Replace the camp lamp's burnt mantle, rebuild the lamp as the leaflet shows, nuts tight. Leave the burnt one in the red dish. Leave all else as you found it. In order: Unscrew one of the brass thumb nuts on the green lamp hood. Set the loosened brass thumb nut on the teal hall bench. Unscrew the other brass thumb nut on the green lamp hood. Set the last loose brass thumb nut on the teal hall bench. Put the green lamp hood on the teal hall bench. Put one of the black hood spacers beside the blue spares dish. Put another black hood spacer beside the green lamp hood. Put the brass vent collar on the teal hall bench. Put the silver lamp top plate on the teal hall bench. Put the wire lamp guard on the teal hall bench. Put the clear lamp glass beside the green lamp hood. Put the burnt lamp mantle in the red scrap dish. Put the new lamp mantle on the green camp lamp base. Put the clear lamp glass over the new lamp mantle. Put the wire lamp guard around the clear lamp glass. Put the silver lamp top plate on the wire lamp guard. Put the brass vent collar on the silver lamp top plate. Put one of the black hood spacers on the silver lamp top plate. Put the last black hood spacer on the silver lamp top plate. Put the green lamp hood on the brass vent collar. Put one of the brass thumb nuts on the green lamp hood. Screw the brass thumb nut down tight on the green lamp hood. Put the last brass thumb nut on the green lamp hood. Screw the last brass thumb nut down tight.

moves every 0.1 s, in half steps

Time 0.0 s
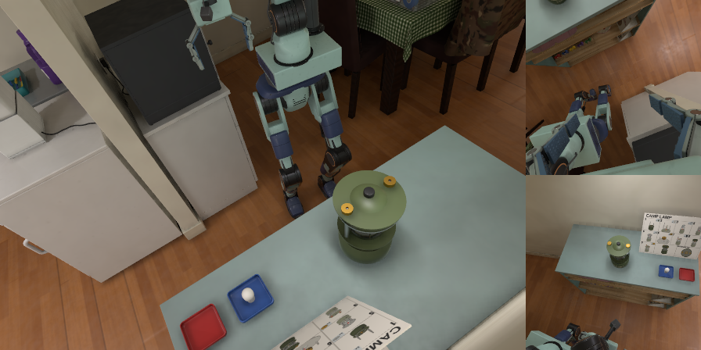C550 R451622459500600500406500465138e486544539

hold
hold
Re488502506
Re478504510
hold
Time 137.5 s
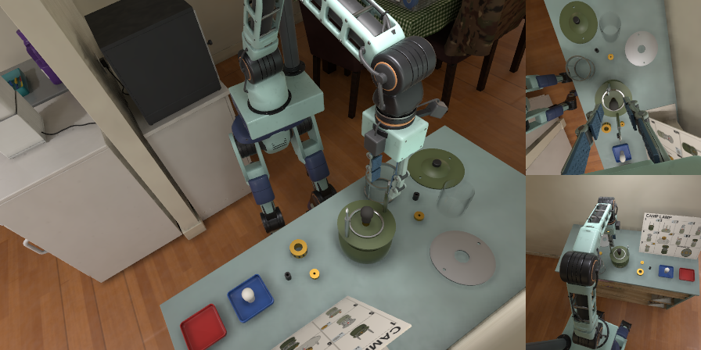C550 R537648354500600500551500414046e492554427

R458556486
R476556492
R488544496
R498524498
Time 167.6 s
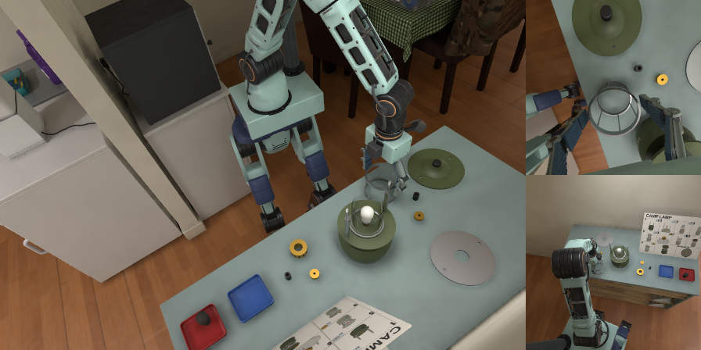C550 R549693391500600500551500414108e504557429

hold
R500500498500500500474
hold
R500500500
hold
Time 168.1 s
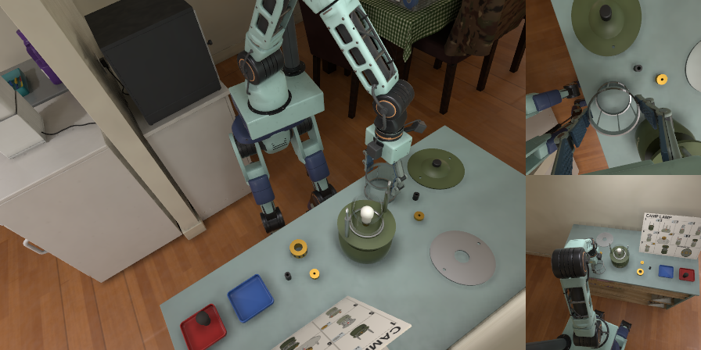C550 R549693391500600500551500414091e504557429

hold
hold
hold
hold
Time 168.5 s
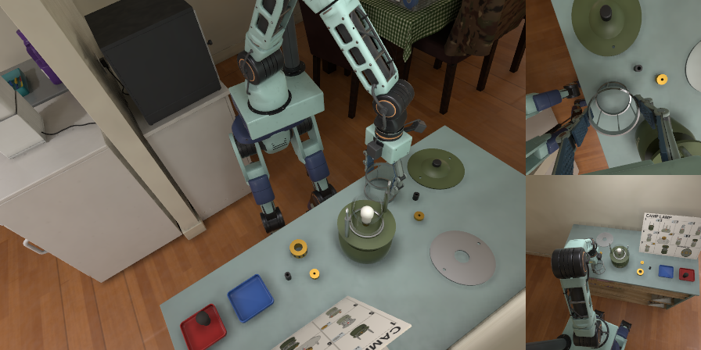C550 R549693391500600500551500414090e504557429

R500486500
R500470500
R500442500e482478532
R498418498
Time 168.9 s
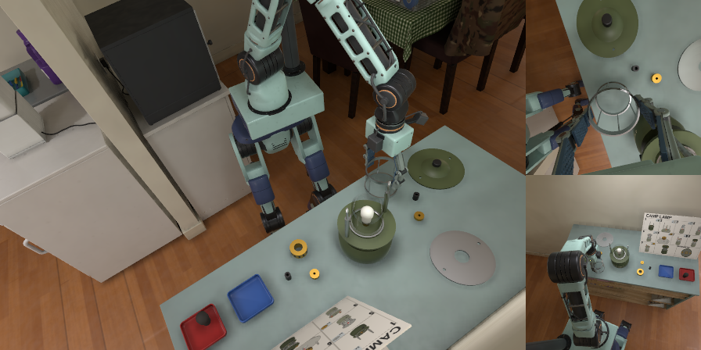C550 R549685391500600500551500414090e501555432

R498402496
R496396492
R494396488
R492398486
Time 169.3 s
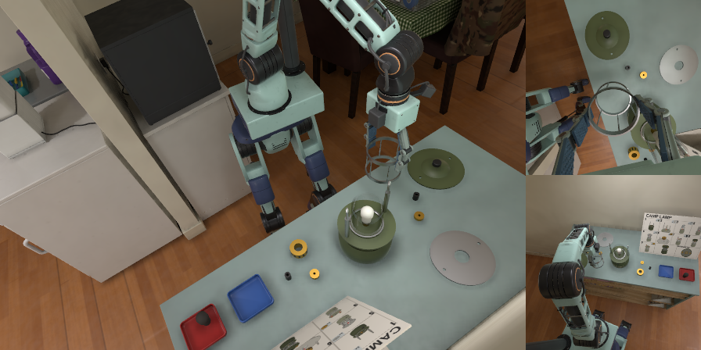C550 R548662389501600500551500414090e493549441

R488398478
R484402472500502502500
R482406462
R478410454
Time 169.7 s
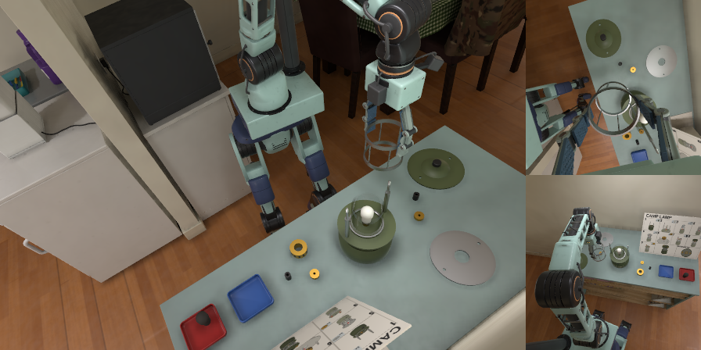C550 R545641382500600500550500414090e488547445

R470420442
R466432432
R462450420
R459468414
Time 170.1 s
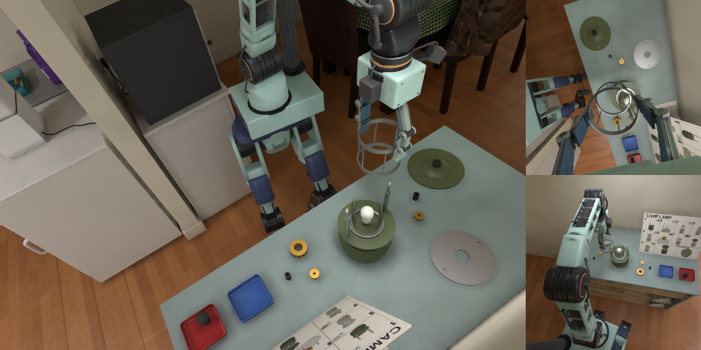C550 R537628366500600501550500414090e488548440

R460492418
R464512426
R476524450
R488528474
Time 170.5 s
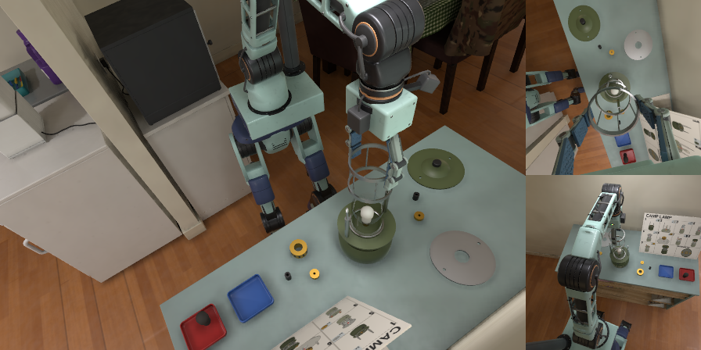C550 R531631353500600501550501414090e490552431

R496528492
R498524498
R500514500
hold
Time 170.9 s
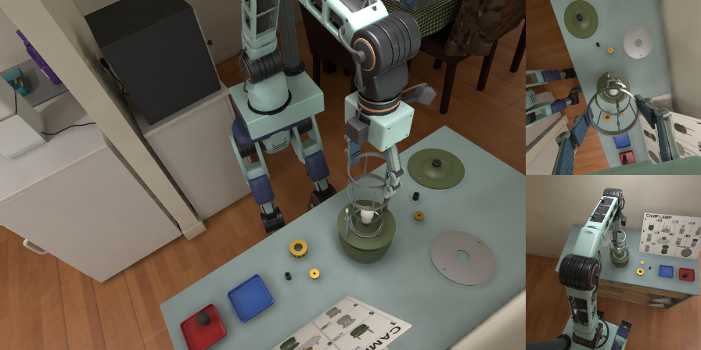C550 R530635352500600500550500414090e490553429

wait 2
R500498500
hold
R500506500500498500500
R500518500
R500538500
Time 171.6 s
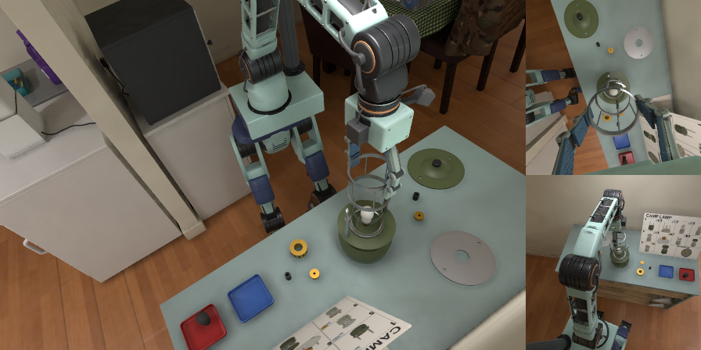C550 R531637352500600500551500414090e490553429

R500560500
R500576498
R500582500
R500578500
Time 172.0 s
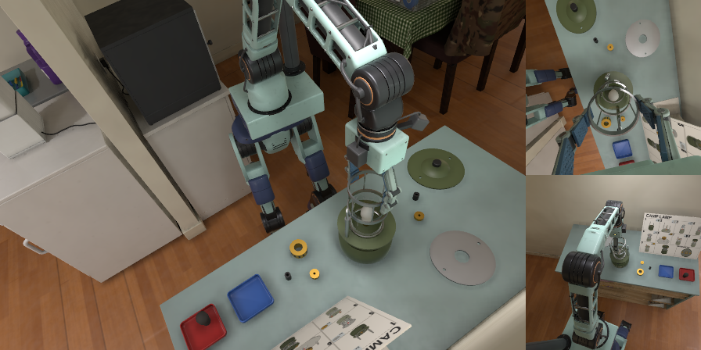C550 R530652352500600500551500414090e491555426

R500570500
R500558500
R500542500
R500530502
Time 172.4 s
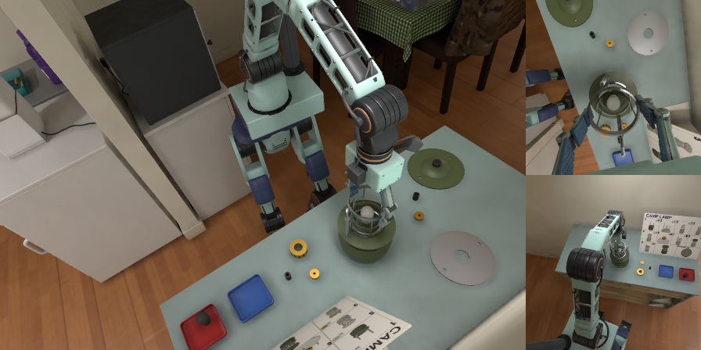C550 R531665352500600500551500414090e493557422

R500520500
R500514500
R500508500
hold
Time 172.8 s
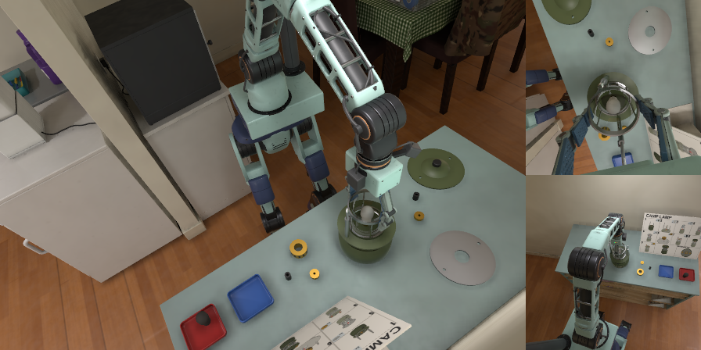C550 R531669352500600500551500414090e493558421

hold
R500502500500500500518
hold
hold
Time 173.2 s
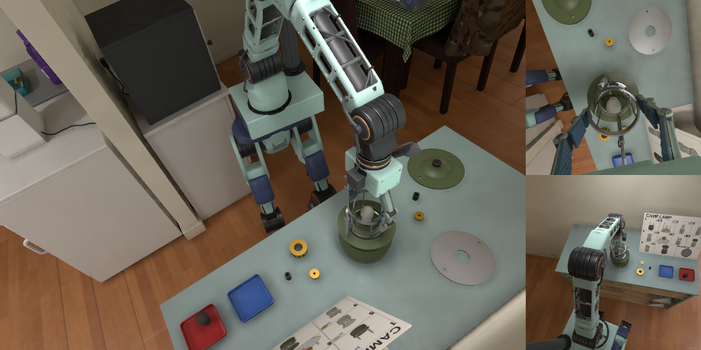C550 R531669352500600500551500414101e493558421

hold
hold
hold
R500492500
R500478500
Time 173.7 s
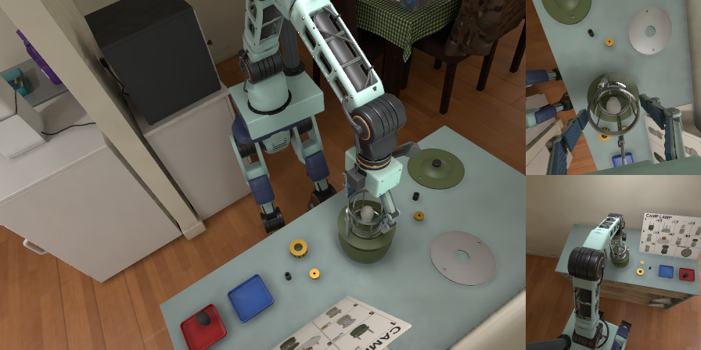C550 R531668352500600500551500414108e493558421

R500456500
R502436500
R514426500500500500462
R534430496e514498510
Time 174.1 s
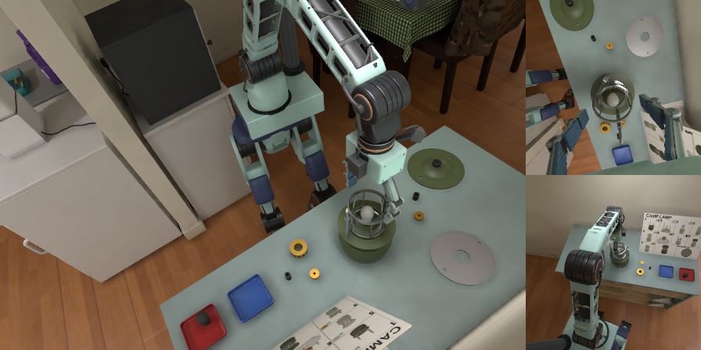C550 R532656352500600500551500414106e492555425

R560440490
R584454489
R598478487
R606502487
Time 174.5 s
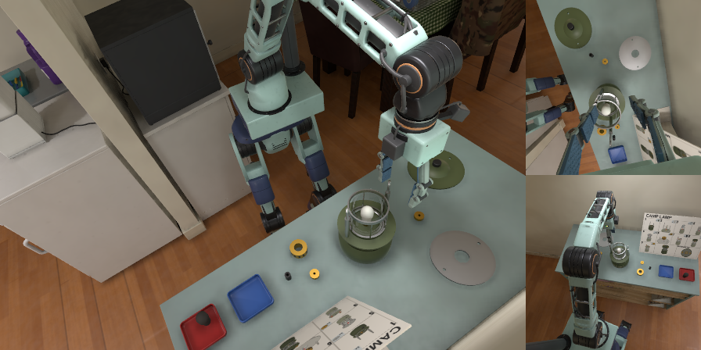C550 R548646350500600500551500414070e499559422

R606528487
R596552487
R582574486
R568588488
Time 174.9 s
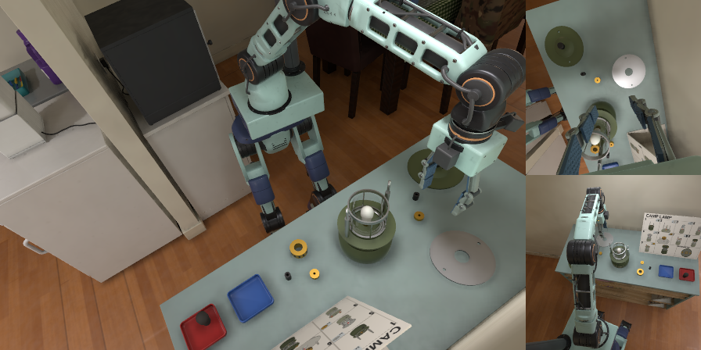C550 R568656347499600501551501414070e513572413

R554596492
R542602494
R532606494498498498500
R524608494
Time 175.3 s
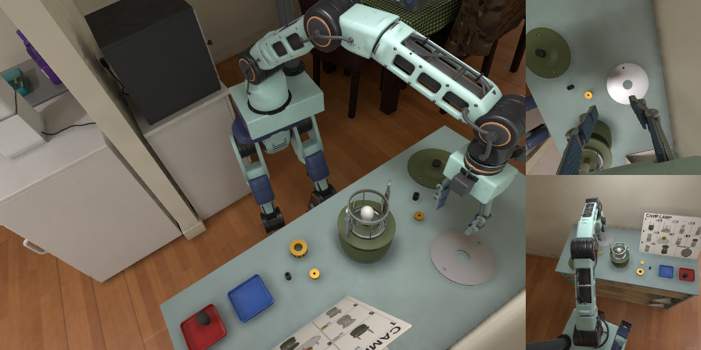C550 R578677346499600501551501414070e521584408

R514604496
R508598498
R504580500
R502552500
